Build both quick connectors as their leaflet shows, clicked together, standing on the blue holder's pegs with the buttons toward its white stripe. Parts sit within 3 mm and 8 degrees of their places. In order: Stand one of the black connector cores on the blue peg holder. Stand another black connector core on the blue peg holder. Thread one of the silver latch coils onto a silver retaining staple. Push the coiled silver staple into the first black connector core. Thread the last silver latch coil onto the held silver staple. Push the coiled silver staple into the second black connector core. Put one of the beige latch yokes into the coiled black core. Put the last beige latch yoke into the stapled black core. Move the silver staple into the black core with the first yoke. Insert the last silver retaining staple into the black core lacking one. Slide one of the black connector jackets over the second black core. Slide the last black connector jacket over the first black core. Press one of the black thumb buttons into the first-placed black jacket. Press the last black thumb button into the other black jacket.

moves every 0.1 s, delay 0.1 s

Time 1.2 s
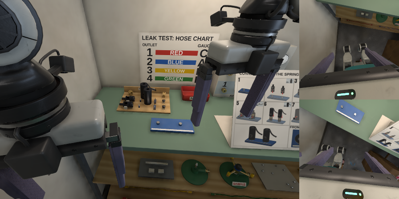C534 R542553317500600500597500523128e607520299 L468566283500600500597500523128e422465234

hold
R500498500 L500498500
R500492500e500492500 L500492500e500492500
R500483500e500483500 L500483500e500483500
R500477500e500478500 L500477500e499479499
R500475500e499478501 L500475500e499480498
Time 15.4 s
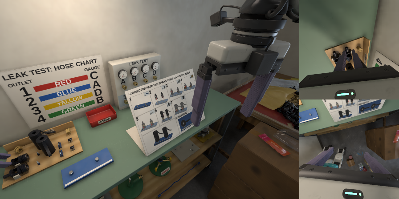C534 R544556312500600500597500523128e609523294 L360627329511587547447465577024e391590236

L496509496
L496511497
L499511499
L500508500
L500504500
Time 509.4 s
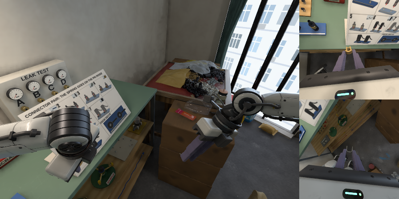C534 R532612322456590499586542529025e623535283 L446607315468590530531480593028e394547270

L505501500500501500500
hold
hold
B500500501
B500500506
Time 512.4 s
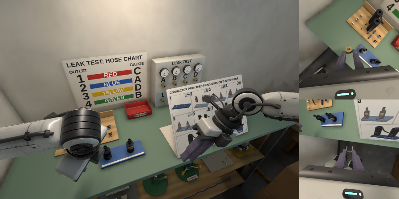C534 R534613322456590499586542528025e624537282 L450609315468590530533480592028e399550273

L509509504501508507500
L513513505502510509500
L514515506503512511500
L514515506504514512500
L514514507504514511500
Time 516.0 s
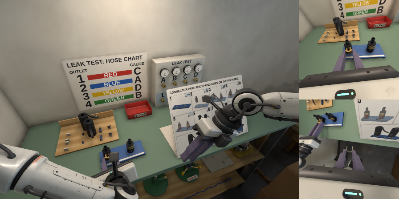C534 R534614322456590499586542528025e624537282 L460630333462554576589500545028e422554283

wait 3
L499500501
L498500501
L498500503
L498500504
L498500505
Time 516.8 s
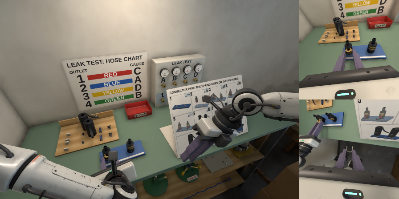C534 R534614322456590499586542528025e624537282 L460630334462553576589500545028e422553283

L498500504
L498500504
L498500503
L498500503
L499500503
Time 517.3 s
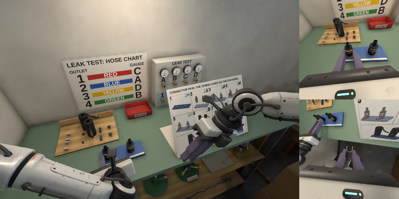C534 R534614322456590499586542528025e624537282 L459630336462554575589500545028e421553283

L499500502
hold
hold
L500500501500500500515
L500500501500500500503
L501500498
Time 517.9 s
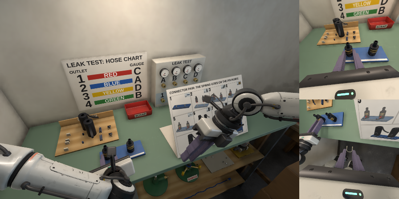C534 R534614322456590499586542528025e624537282 L458630336462554575589500545028e421553283

L502501494499500499500
L504502491496500498500
L505502491492500496500e494494499
L504502493491500495500e494491499
L503502494492500496500
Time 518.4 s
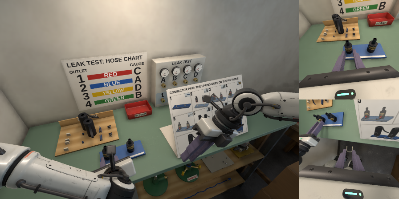C534 R534614322456590499586542528025e624537282 L460631332465562570589500545031e419551282

L502501496494500497500
hold
hold
hold
L500500500500500500493
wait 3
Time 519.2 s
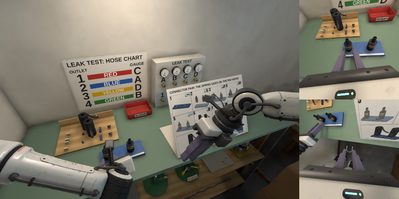C534 R534613322456590499586542528025e624537282 L461631331467567566589500545031e417550282

hold
L500500500500500500493
hold
L500500500500500500493
hold
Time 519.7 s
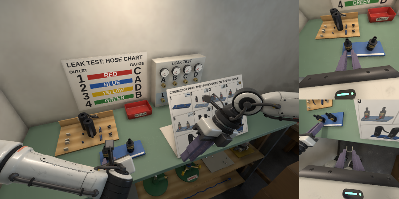C534 R534613322456590499586542528025e624537282 L461631331467567566589500545009e417550282

L500500500500500500497
hold
L500500500500500500497
L499500502
L498500504
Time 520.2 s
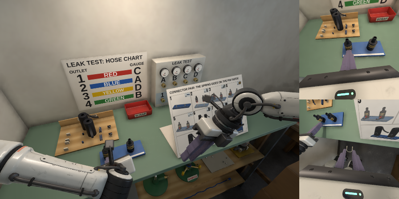C534 R534613322456590499586542528025e624537282 L460631332467567566589500545000e417550282

L497500505
L498500505
L499500504
L499500503
L499500502
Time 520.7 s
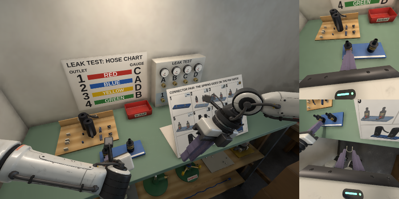C534 R534613322456590499586542528025e624537282 L459631334467567566589500545000e416550282

L498500503
L498500504
L498500504
L497501504
hold
L498501502501499500531
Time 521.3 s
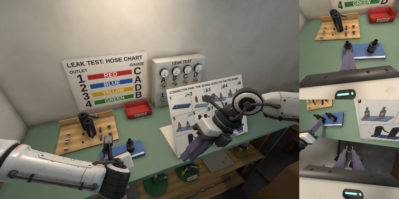C534 R534613322456590499586542528025e624537282 L459631335467567566590500544000e416549282

L500501499502499501500
L501500497504500502500
L501499498507501504500
L500498499509500505500
L499498500508500504500e512505503
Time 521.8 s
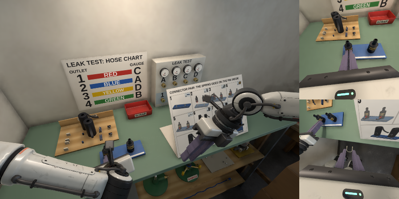C535 R534613321456590499586542528025e624537282 L459630334464560572590500545025e419552282

L499499500506500503500
L500499500
hold
hold
hold
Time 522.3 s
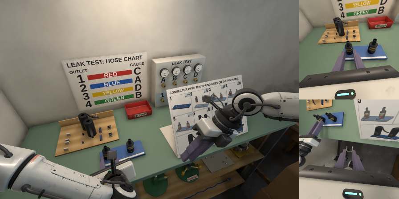C534 R534614322456590499586542528025e624537282 L459630334462554576589500545031e421553283

hold
L499500502
L499500504
L499500505
L499500503
L499500502
L499500502
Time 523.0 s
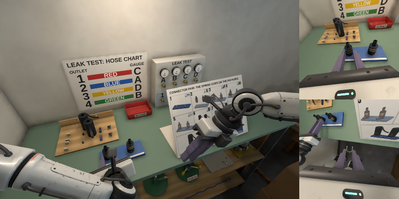C534 R534614322456590499586542528025e624537282 L459630335462554575589500545031e421553283

L499500502
hold
hold
L500500500500500500493
hold
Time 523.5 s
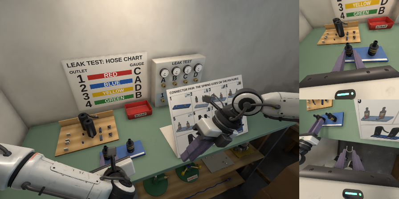C534 R534614322456590499586542528025e624537282 L458630336462554575589500545031e421553283

hold
hold
hold
hold
L501500499500503500500
L501500498500506500500
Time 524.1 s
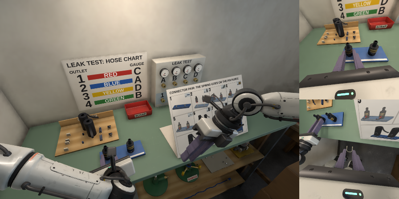C534 R534614322456590499586542528025e624537282 L458630336463554576590500544028e420553283

L500500497500507500500
L500500497500506500500
hold
hold
hold
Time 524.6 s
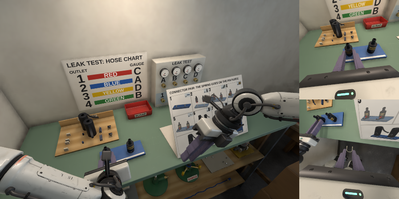C534 R534614322456590499586542528025e624537282 L458630335470553579593500536028e417551282

L500500501
L500500502
L499500502
hold
L500500501
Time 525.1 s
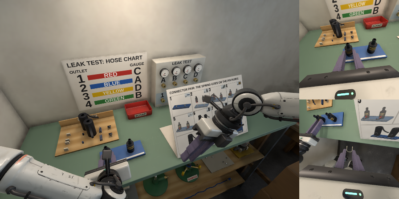C534 R534614322456590499586542528025e624537282 L458630336470553579593500536028e417551282

Le501497501
hold
L500500500
hold
L500500500500500500514
L500500500500500500507
hold
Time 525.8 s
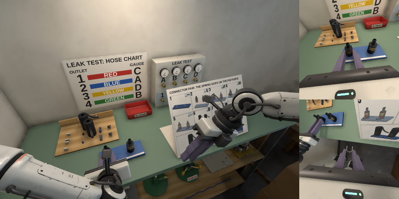C534 R534613322456590499586542528025e624537282 L458630336470553579593500536028e417551282

hold
L500500499
L502500495
L503499492
L504493492
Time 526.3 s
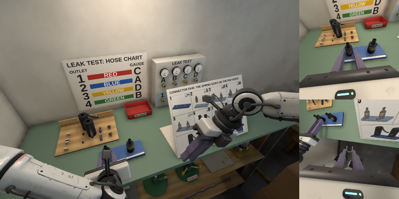C534 R534614322456590499586542528025e624537282 L459630334470554579593500536035e417551282

L503487493
L502485494e499488501
L501487496
L501493498
hold
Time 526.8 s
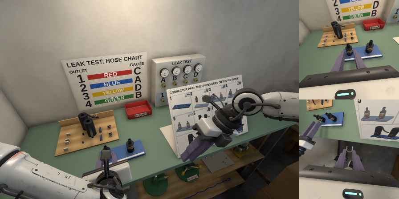C534 R534613322456590499586542528025e624537282 L460624331470553579593500536035e417547282

hold
Le497503499
Le488518494
L500500500e483532489
Le482539485
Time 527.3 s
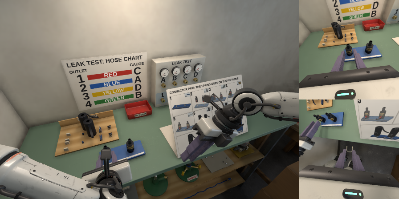C534 R534613322456590499586542528025e624537282 L460623331470554579593500536035e415550281

Le484539483
Le488538482
Le491538480
Le494537479
Le497536478
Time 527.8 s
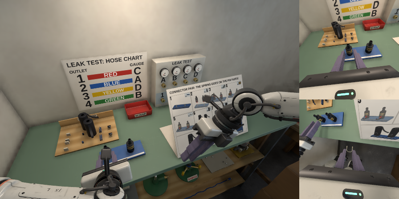C534 R534613322456590499586542528025e624537282 L460623331470554578593500536035e407571272

Le500536477
Le503535476
Le505534475
Le508532474
L501499500e511531474
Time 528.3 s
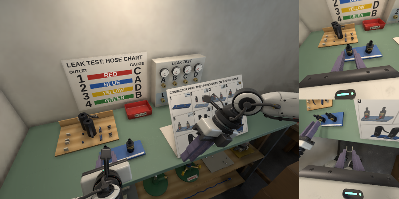C534 R534613322456590499586542528025e624537282 L460624331470554578593500536035e408591259

Le514530473
Le517529472
Le516523476
L500500500
hold
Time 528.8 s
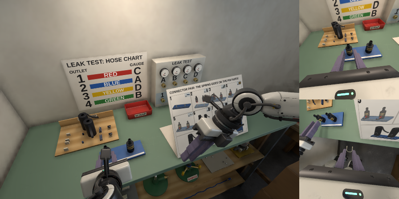C534 R534613322456590499586542528025e624537282 L460623331470554579593500536035e416606245

hold
hold
L500501500498499496500
L501502499496498492500
L502503498494497488500
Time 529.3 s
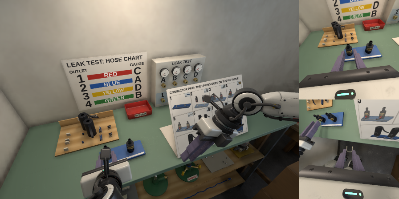C534 R534613322456590499586542528025e624537282 L460623331471556577593497537035e417607244

L503505497492496486500
L503505496492496485500
L504505495492496484500
L504505493492496484500
R500501500501500500500 L505505491492496484500
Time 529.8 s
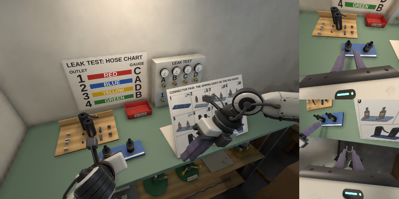C535 R534613322456590499586542528025e624537282 L462626329484573566586478545035e419609242

R497504502504501498500 L505506488492496484500
R491508504508502495500 L505506486492497485500
R478514507511502493500 L505506484492497485500
R465521509513502493500 L505507481491496485500
R457523508513502493500 L506508473491496484500
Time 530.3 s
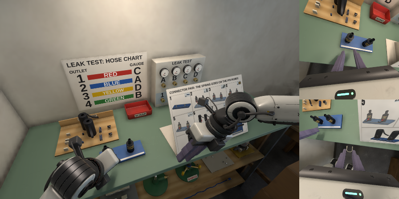C534 R527618324464593512590531531025e616535292 L465629321504584553573461556035e420612236

R453520506513502494500 L508508466492496484500
R451516503512502495500 L508508460492496485500e497508466
R450513503512502495500 L507508457492496485500e496507463
R450511505512502494500 L507507461492496485500e498505464
R452510508513502494500 L506505468492496486500
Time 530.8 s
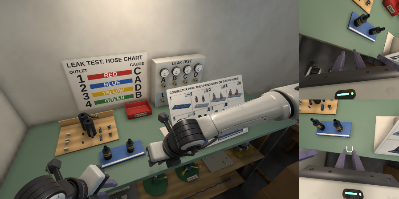C534 R503628327475591532593515533025e590537309 L468633303524587542557452567035e419616221

R462509514513502495500 L505502480493497488500
R474509518511502496500 L503501490495498492500
R486510520506501497500 L501500497498499496500
R492509518 L500500499
R497505510
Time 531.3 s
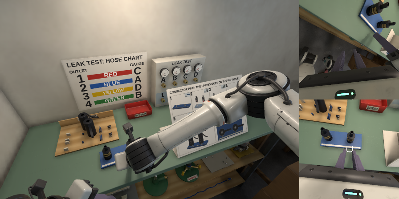C534 R485633334485585550595499531025e562543315 L470634293538585535544450574035e420617211

hold
R500500500
hold
hold
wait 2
R499501503
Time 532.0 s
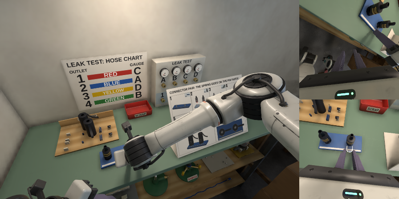C534 R484634337484585550595499531025e561544315 L470634293538585535544450574035e420617211

R497501506499501500500
R497501506
R497500505
R498500504
R498500504
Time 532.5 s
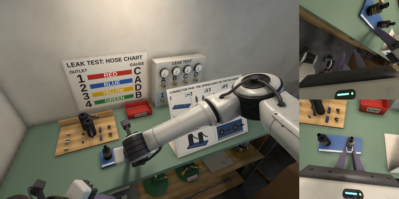C534 R483635340485586549595499530025e560544315 L470634293538585535545450574035e420617211

R498500504
R499500504
R499500504
R499500504
R498500504
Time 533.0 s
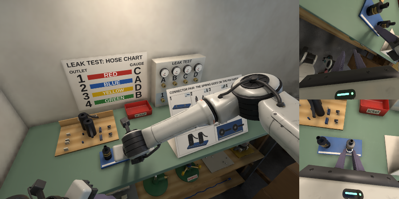C534 R482635342485586549595499530025e560544315 L470634293538585535544450574035e420617211

R499500504
hold
hold
R500500500
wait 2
R500500500500500500514
R500500500500500500505
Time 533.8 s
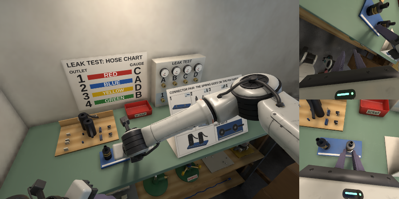C534 R482635343485586549595499530025e560544315 L470634293538585535544450574035e420617211

hold
hold
R500500500500500500493
hold
hold
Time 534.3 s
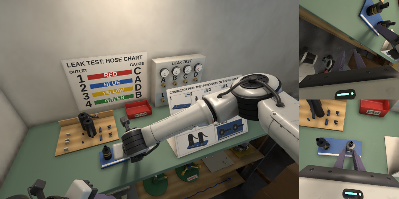C534 R482635343485586549595499530030e560544315 L470634293538585535544450574035e420617211

hold
R500500500501500501500
R500500500503499501500
R501501499504498502500
R500501499505498502500
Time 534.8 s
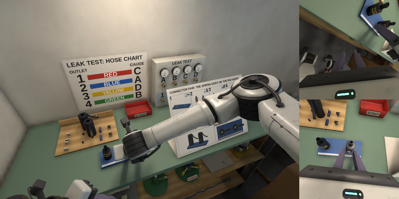C534 R482635343483584552595500531032e560544315 L470634293538585535544450574035e420617211

R500502499505498502497
R500502498504498501500
R501500499502499501500
R500499500
hold
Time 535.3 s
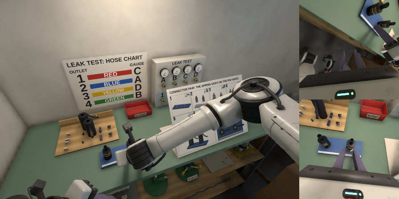C534 R482635342479580556594500534029e562546315 L470634293538585535544450574035e420617211

hold
R500500500
hold
hold
R500500500501500500493
Re497498500
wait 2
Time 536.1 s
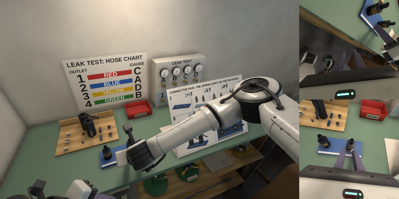C534 R482635342479579557594500534025e561546315 L470634293538585535544450574035e420617211

R500501500499500500493
hold
R500500500
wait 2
R500499501
R501499502
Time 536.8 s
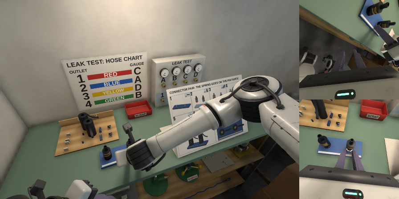C534 R482635342479580556594500534025e561546315 L470634293538585535544450574035e420617211

R500499503
R499500503
R499500503501500500500
R499500503
hold
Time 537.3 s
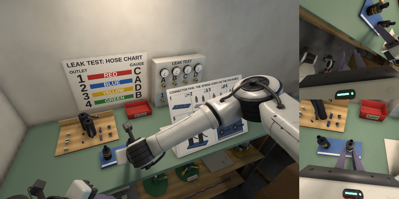C534 R482635343479580557594500534025e561545315 L470634293538585535545450574035e419617211

hold
hold
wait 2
R500500501
R501500499
R501500498
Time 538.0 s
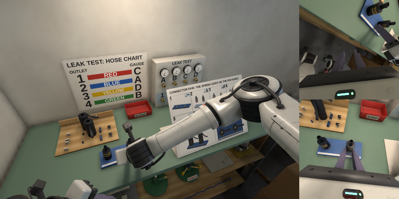C534 R482635344479580557594500534025e561545315 L470634293538585535544450574035e419617211

R501501497
hold
hold
R501500498
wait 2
R500500499
R500500500499500500515
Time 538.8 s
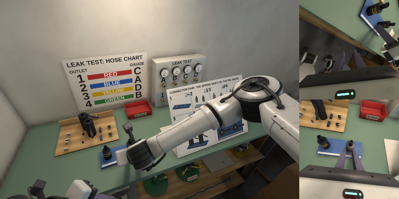C535 R482635343479579557594500534025e561546314 L470634293538585535544450574035e420617211

R500500501499500500507
hold
hold
hold
R500500500
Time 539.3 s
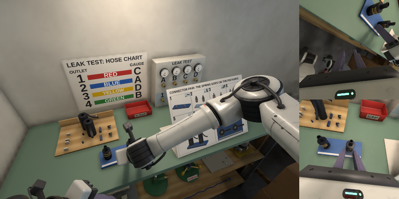C534 R482635343479580557594500534032e562545315 L470634293538585535544450574035e420617211

hold
hold
R502494494
R504487488
R505481488
R504479490499502501500
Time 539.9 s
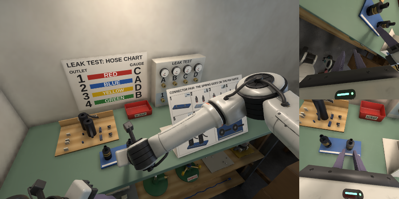C535 R483631340479580557594501534032e563544315 L470634293538585535544450574035e420617211

R505479491495506502500
R508479492492509504500 L501500501499500499500
R513479493490511506500 L507498502499500496500
R517479495490512507500 L513496504499499493500
R521481497490513507500 L516495506499498492500
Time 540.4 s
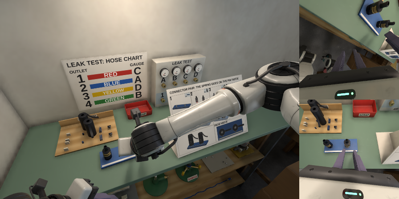C534 R489618335480585548598513517032e573536313 L473634294543584534541448575035e421617212

R525483500489513506500 L516495506498498491500
R530485502489513506500 L515495506498498491500
R534487504489512507500 L513496505499499492500
R538489507490512507500 L508497502
R542491509490513507500e545498478
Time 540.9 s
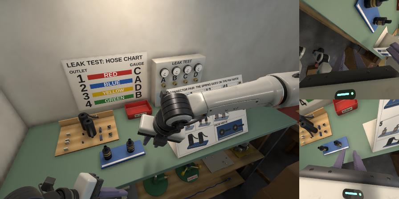C535 R507610337479591535596526489032e595534307 L480631296553578533532445577035e426618213

R543493510490512507500
R542495511491510506500
R534497510493508504500
R525499508495506503500
R513500504
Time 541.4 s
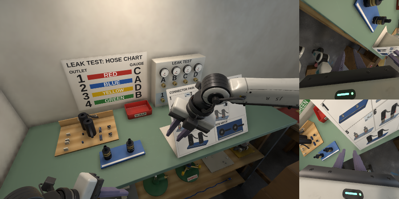C534 R525607342475593526589533469032e611535296 L480631296553578533532445577035e426618213

hold
R500500500
hold
R500500500500501500500
B500500507
